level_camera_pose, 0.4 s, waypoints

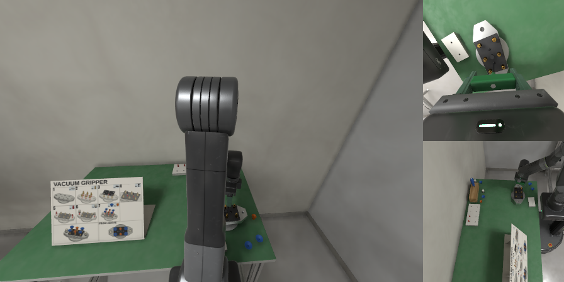R 90 576 471, 0 100 0, 18 0 98, 75. Base. Camera 1601, 0 49 87, 100 0 0
R522644368500600500518500598075 B500500500

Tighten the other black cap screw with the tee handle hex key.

R525645368500600500441500581065
